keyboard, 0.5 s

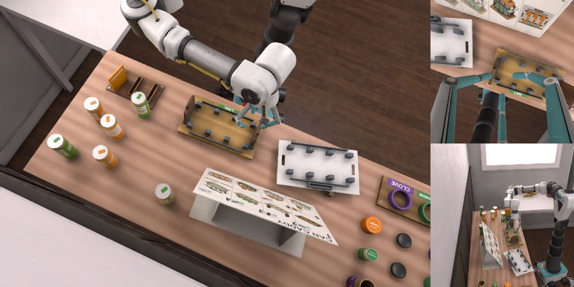R 181 833 381, 3 100 -2, -84 4 53, 54, tips 0 -33 200, 29 16 199, -29 17 199. Base. Camera 991, 7 94 34, 100 -7 0

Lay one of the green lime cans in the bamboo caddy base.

> a34 w16 k2 e20 l3 x1
